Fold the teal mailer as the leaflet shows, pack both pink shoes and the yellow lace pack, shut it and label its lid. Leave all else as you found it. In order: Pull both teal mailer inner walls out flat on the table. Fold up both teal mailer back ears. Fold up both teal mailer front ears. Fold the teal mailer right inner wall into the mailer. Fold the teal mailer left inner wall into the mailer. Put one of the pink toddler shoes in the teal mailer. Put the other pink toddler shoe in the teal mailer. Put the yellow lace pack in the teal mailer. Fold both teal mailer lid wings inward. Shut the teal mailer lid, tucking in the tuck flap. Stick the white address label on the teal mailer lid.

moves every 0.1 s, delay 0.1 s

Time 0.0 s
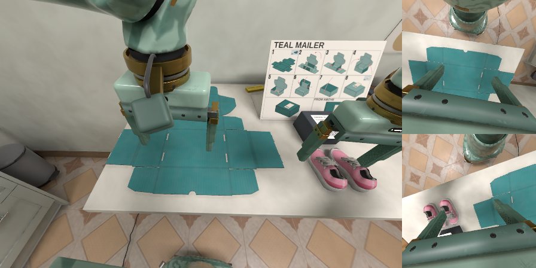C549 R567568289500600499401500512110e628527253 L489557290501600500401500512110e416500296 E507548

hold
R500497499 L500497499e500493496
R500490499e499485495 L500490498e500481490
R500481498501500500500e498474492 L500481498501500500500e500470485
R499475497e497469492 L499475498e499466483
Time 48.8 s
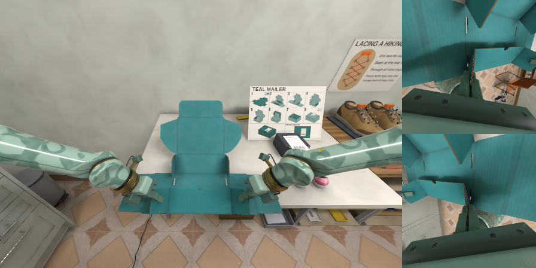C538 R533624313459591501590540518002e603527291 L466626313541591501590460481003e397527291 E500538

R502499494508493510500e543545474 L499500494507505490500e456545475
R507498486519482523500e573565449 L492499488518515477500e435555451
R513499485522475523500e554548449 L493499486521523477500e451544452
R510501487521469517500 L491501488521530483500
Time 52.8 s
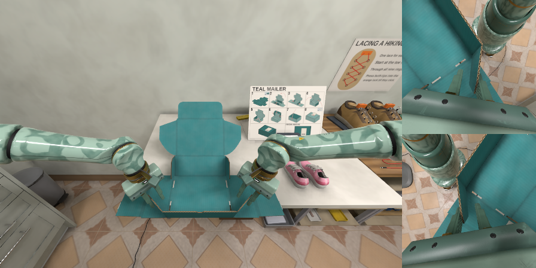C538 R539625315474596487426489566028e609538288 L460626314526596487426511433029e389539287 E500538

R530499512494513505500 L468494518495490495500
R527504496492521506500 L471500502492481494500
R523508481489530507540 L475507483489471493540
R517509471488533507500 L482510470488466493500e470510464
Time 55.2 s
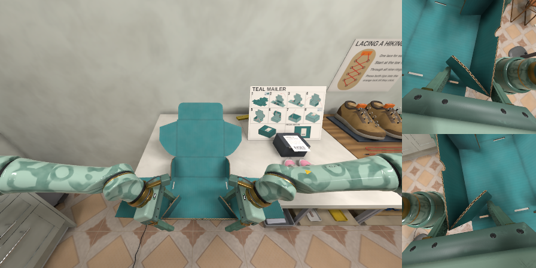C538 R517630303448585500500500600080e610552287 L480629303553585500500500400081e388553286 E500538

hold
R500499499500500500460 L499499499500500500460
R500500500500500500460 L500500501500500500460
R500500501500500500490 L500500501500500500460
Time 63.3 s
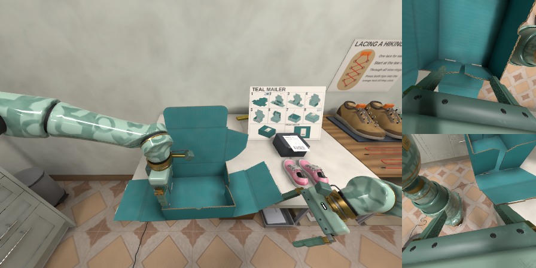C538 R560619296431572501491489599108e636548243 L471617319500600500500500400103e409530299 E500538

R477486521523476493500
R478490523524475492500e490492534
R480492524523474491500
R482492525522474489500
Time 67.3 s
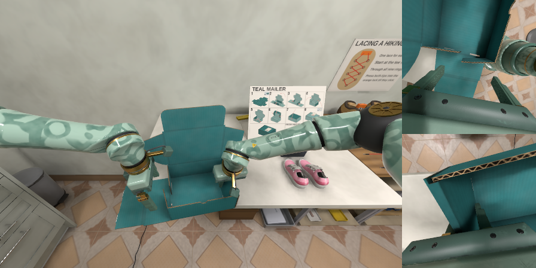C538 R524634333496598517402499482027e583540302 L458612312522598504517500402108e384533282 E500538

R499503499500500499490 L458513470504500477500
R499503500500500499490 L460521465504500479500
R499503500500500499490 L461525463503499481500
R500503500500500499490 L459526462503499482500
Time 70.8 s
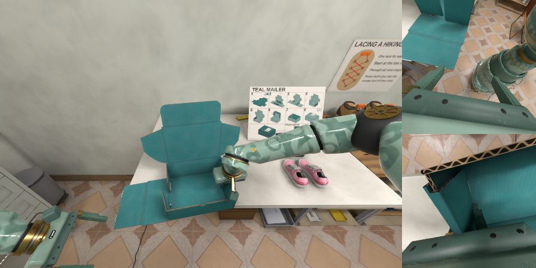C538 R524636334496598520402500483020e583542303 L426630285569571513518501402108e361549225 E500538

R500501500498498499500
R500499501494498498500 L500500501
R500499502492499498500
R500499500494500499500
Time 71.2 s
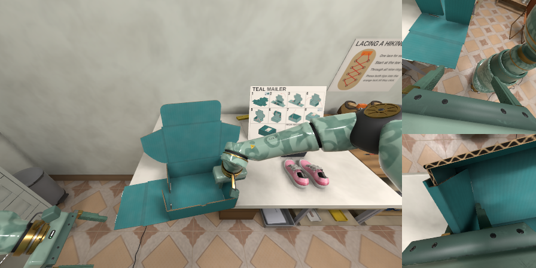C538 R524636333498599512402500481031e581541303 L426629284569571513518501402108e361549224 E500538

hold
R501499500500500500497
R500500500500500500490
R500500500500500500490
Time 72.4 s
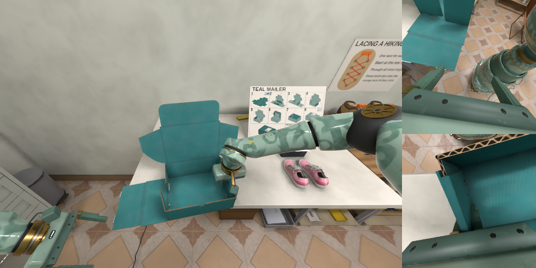C538 R524636333498599510402500481009e581542303 L426630284569571513518500402108e361549224 E500538

R501500499500500500495
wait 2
R499502501501499500500
R499505501502499501507
R499508501503499501500
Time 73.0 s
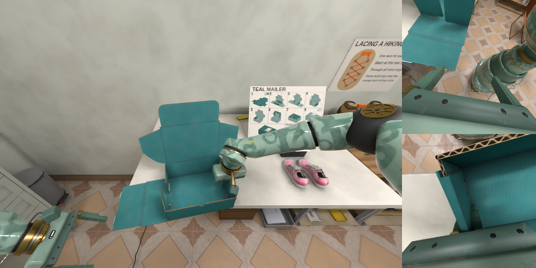C538 R524636334498599510402500480009e581542303 L426630284569571513518501402108e361549224 E500538

R500511500
R500511500
R500513499
hold
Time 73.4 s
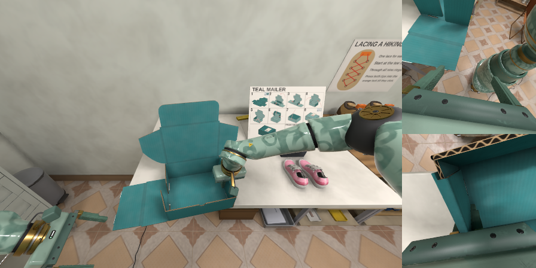C538 R524637334498599512402500480010e581543304 L426630284569571513518501402108e361549225 E500538

R500512499501499501500
hold
hold
hold
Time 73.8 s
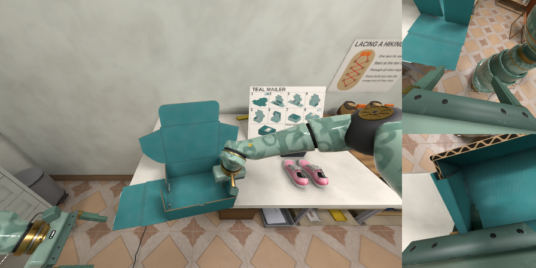C538 R524637334498599512402500480009e581543304 L426630284569571513518501402108e361549225 E500538

R500505500
R500501499502499501490
R500499500
hold
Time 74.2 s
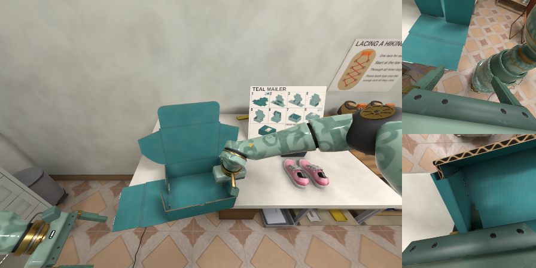C538 R524637333497599513402500480009e581542303 L426630284569571513518500402108e361549224 E500538

hold
R500500500500500500500
hold
R500499499501501500500 L499500503499502500500
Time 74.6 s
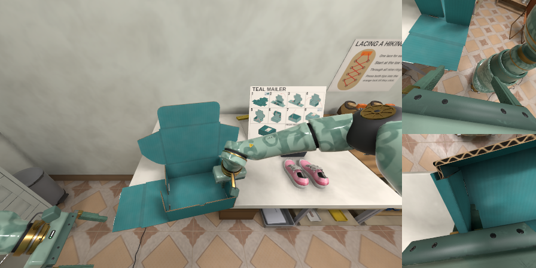C538 R524637333497599513402500480009e581542303 L426630284569571513518500402108e361549224 E500538

R501499495501504500500 L490500521499510500500
R502499491500507501500 L482500538500517500500
R503500489500509501500 L487500531500513500500
R503500488500509500500 L496499512500505500500
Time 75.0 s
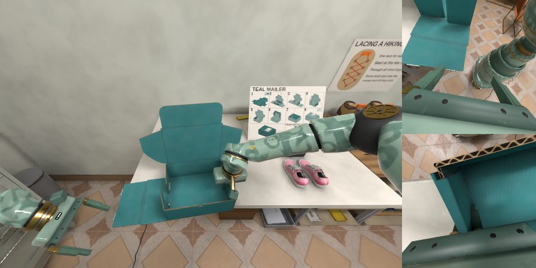C538 R525637330498599514401500489009e583541302 L421630295571571500501499400108e362549238 E500538

R503499485500509500500 L500499499501501500500
R503499486500508500500
R502502493500505500500
R501504498
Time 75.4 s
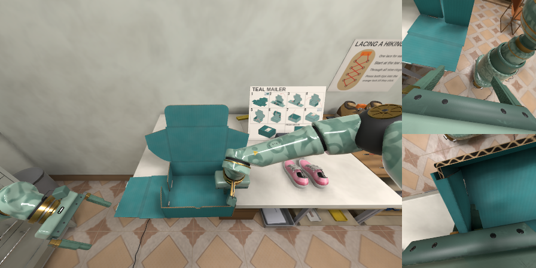C538 R526637326500599514400500500009e584542302 L421630295571571500500500400108e362549239 E500538

hold
hold
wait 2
L500499499
hold
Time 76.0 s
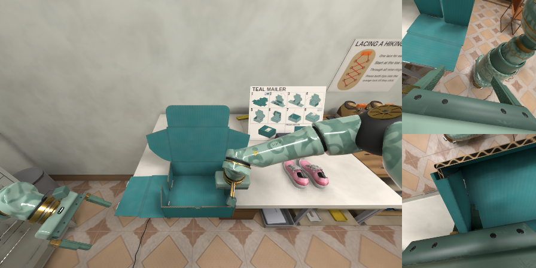C538 R526637326500599513400500500009e584542302 L421630295571571500500500400108e362549239 E500538

hold
hold
R500503499 L491517499
L483534499500499500500
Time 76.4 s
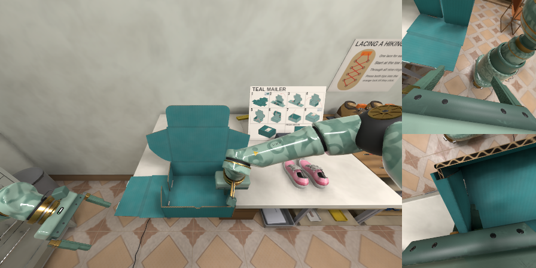C538 R526637326500599514400500500009e584542302 L419632295571571500500500400108e362550240 E500538

L489541499
L504538500500499501500
L521523500
L530504500
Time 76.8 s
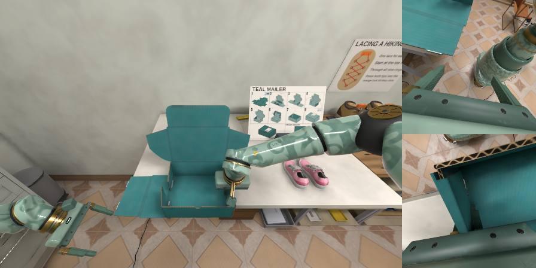C538 R526637326500599513400500500009e584542302 L421647295571570500501500400108e364555248 E500538

L524481500
L513465500500500500500
L510457501
L514456501500502499500
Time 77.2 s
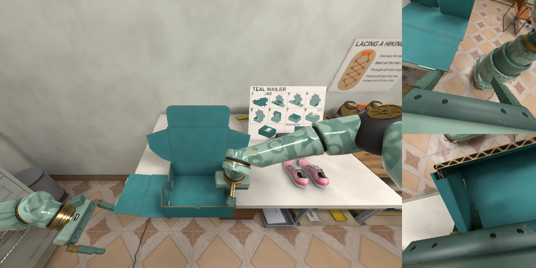C538 R526637326501599513400501500009e584542302 L428635295570571501502500400108e363551244 E500538

L518457503503505500500
L521460506507509501500
L522467511513514502500
L523474515519520504500
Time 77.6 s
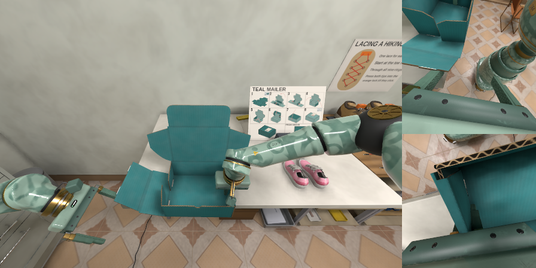C538 R526637326501599513400501502009e584542302 L435619298569572501491511401108e362548241 E500538

L524482519523524506500
L521488522524525507500
L519491523523526509500
L519492525522526511500
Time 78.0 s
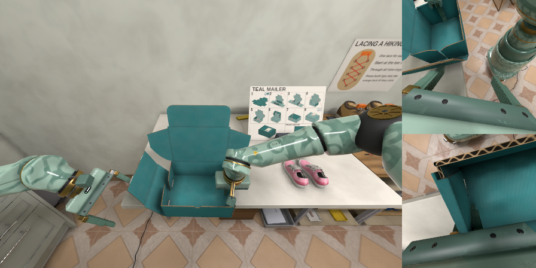C538 R526637326501599513400500501009e584542302 L444613307562579503454539420108e365547253 E500538

L519492526522526512500e515487537
L519492526521526513500e518486537
L519492526520527513500e521487536
L520493526519527514500e525485537
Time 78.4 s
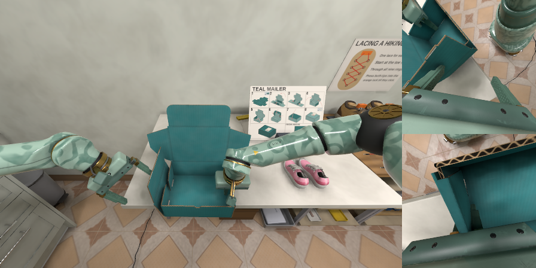C538 R526637326501599513400500501009e584542302 L452610318548587507421547459108e372542269 E500538

L521496523517526516500
L523499519515524519500
L523506512510517521500
L522514505505509523500
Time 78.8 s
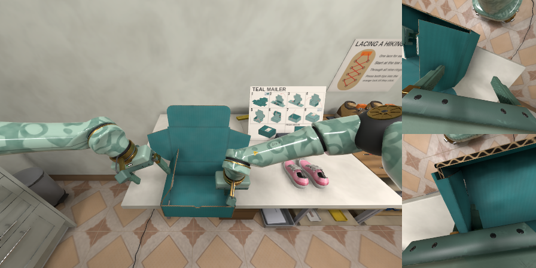C538 R526637326501599513400500501009e584542302 L461610326527595513404527498108e387534285 E500538

L517523501502502523500
L510528499500498520500
L504530498499497512500
L501529498
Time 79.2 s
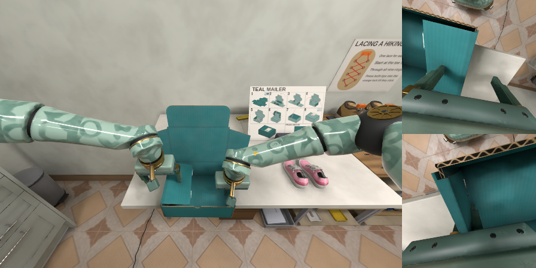C538 R526637326500599513400500501009e583542302 L466620327500599514400501499108e405532297 E500538

L499519498
hold
R500503500
hold
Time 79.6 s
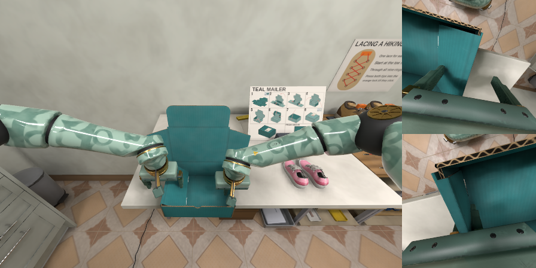C538 R526637326500599513400500501009e584542302 L467625326500599514400500499109e406535298 E500538

L499502500
L500507501500501501500
L501512502500502501500
L502514501
L501513500500500500477
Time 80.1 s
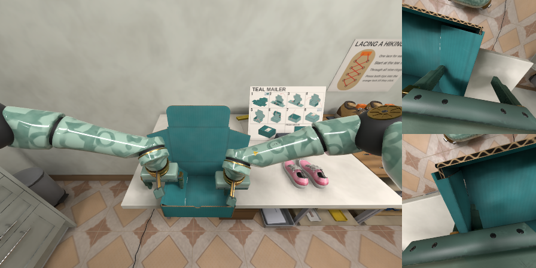C538 R526637326500599513400500501009e584542302 L467628327500599514400500501109e408538299 E500538

L501512500499500500500
L502512500498500500460
L502512500498500500474
R500503500501500500500 L501510500498500501478
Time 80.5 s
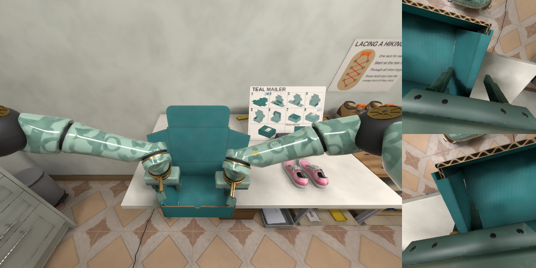C538 R526637326500599513400500500009e584542302 L468633327501599512400500501060e409541300 E500538

L501507499
R502502501502500500521 L497506500500499501460
R502497501 L496505500500499501460
R503492501
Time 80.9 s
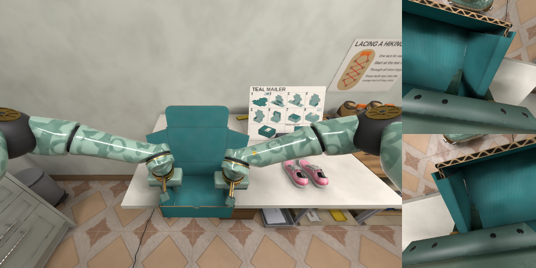C538 R525637326500599513400500501026e583541303 L470635327501599511400501501027e410542301 E500538

R500494501
hold
hold
hold
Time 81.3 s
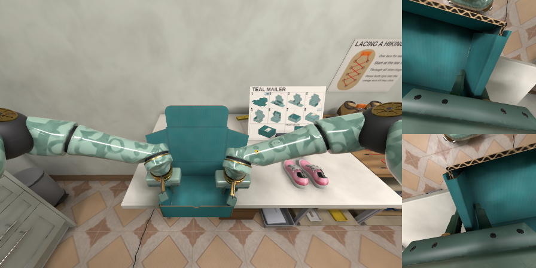C538 R526635326500599514400500501030e584540302 L469635327501599511400501500015e410542300 E500538

hold
L499506499501500500500
L499509499502500500497
L498512499502500500500
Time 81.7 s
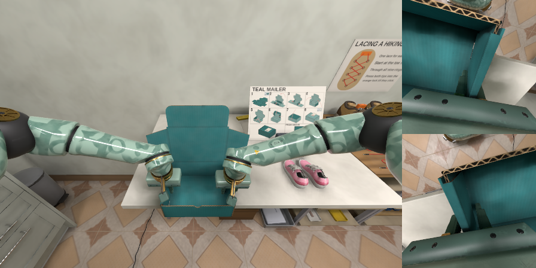C538 R526635326500599514400500500030e584540302 L469635327500599512400500500009e410542301 E500538

L499513499502500500500
L499513499501500500506
L499515499
hold
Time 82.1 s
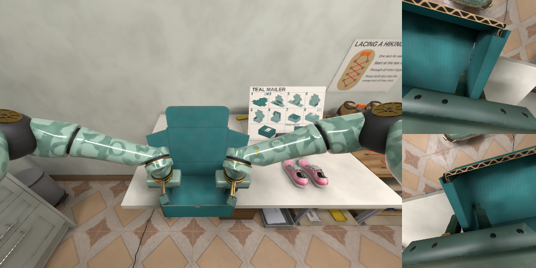C538 R526635326500599514400500501030e584540303 L469637328500599512400500500010e411543301 E500538

hold
L498513499502501500500
hold
hold
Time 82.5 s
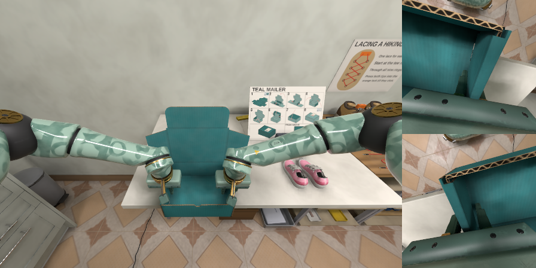C538 R526635326500599514400500501030e584540302 L468637327500599512400500500010e410543301 E500538

R500499500 L499508500501500500500
R499498502500499500500 L499503502500500500490
R495498511500498500500 L494501510500497500500
R490499520500496500500 L488500518500494500500
R487500525500495500500 L484500522501492500500
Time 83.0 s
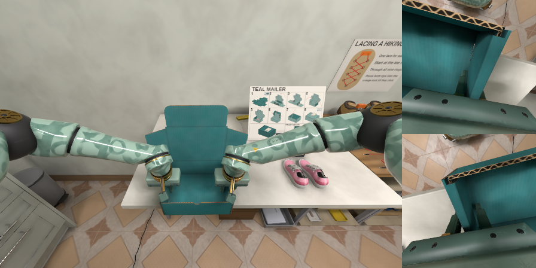C538 R524634330500599514400500497030e582540303 L466637331499599511400500496009e410543300 E500538

R486499527500494500500 L482500523501492500500
R487499528500494500500 L482500524501492500500
R487499529501494500500 L483500522501493500500
R487500528501495500500 L490500514
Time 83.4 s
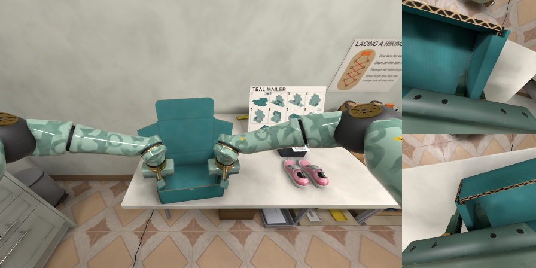C538 R518634342498599514401500489030e574543305 L459637340498599511401500485009e408544300 E500538

R487500526500495500500 L496500506
R492499516
hold
R500500500501500500500
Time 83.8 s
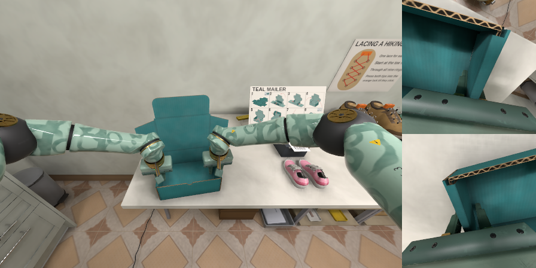C538 R515634349498599513401500484030e569545305 L458637342498599511401500484009e408545299 E500538

hold
R500500500500500500510 L500500500501499500531
hold
hold
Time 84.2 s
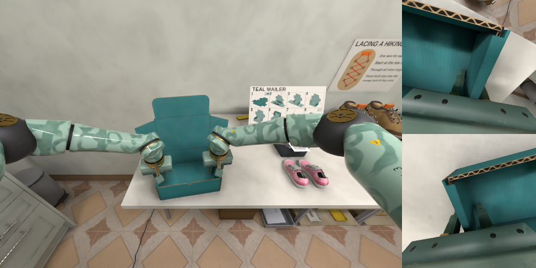C538 R515634349498599514401500484040e569545306 L458636342498599511401500484040e408544299 E500538

hold
R500497499 L501497499
R501478497 L501477496
R502457494 L501454494
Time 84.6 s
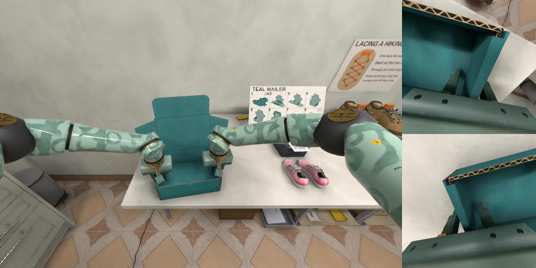C538 R515631348498599513401500484040e570543305 L458633341498599512401500484040e407542299 E500538

R504448492 L500443493
R508453492500500500540 L498444492500498499500
R524468495501501500540 L489450493498484496500
R542484497501502500540 L479455494496469492500
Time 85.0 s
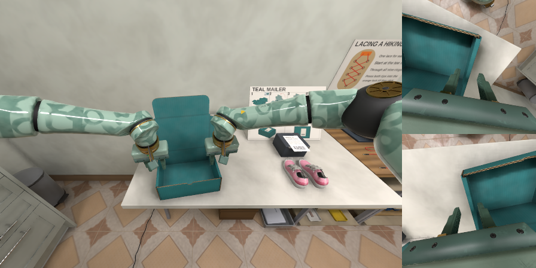C538 R520613346498599515401500485069e578530302 L456610339499599512403502475040e401529294 E500538

R554495498501503500519 L473457495495460490500
R559499498502503500500 L471456495494457490500
R560500498502503500500 L472454497493458490500
R560500498502503500500 L475450500492459491500
